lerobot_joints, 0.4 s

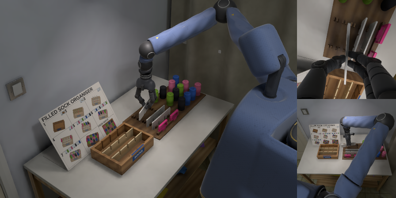R joints 114 23 -124 99 -63 18 -42, 793 -99 919, 0 -1 -100, -90 -44 0, 1, tips 0 -12 176, 15 12 178, -15 11 178. Torso joints 647. Base. Camera -331 873 1960, 62 -55 -56, -66 -75 0
{"j1.pos": 114.3, "j2.pos": 22.6, "j3.pos": -124.4, "j4.pos": 99.2, "j5.pos": -62.9, "j6.pos": 17.6, "j7.pos": -41.9, "grip.pos": 0, "thumb_x.pos": 0.0, "thumb_y.pos": -11.7, "thumb_z.pos": 176.1, "index_x.pos": 15.2, "index_y.pos": 11.6, "index_z.pos": 177.7, "middle_x.pos": -15.2, "middle_y.pos": 11.5, "middle_z.pos": 177.9, "t1.pos": 647.0, "forward.pos": 0.0, "left.pos": 0.0, "turn_left.pos": 0.0}

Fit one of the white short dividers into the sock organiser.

{"j1.pos": 115.2, "j2.pos": 17.9, "j3.pos": -123.2, "j4.pos": 101.3, "j5.pos": -61.7, "j6.pos": 17.6, "j7.pos": -52.0, "grip.pos": 0, "thumb_x.pos": 0.0, "thumb_y.pos": 1.4, "thumb_z.pos": 170.5, "index_x.pos": 15.2, "index_y.pos": 1.5, "index_z.pos": 173.8, "middle_x.pos": -15.2, "middle_y.pos": 1.3, "middle_z.pos": 174.1, "t1.pos": 646.8, "forward.pos": 0.0, "left.pos": 0.0, "turn_left.pos": 0.0}
